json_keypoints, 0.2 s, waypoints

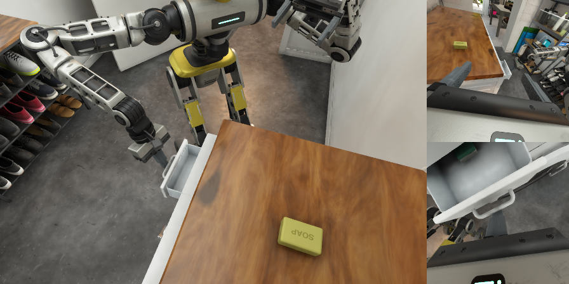R 358 -345 776, 34 19 -92, 50 -87 1, 0. L 352 54 1112, 40 -86 -33, -91 -42 0, 110. Camera 748 -370 1422, -51 25 -82, 44 90 0
{"right": {"points": [317.1, -367.0, 886.8, 352.6, -336.0, 776.0, 362.6, -353.4, 776.1]}, "left": {"points": [304.4, 156.3, 1151.5, 293.1, 26.2, 1111.8, 411.0, 81.0, 1111.4]}}

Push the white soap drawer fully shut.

{"right": {"points": [343.0, -340.7, 887.5, 378.8, -309.0, 777.0, 388.9, -326.5, 777.1]}, "left": {"points": [304.6, 156.5, 1151.4, 293.2, 26.4, 1111.8, 411.1, 81.2, 1111.3]}}
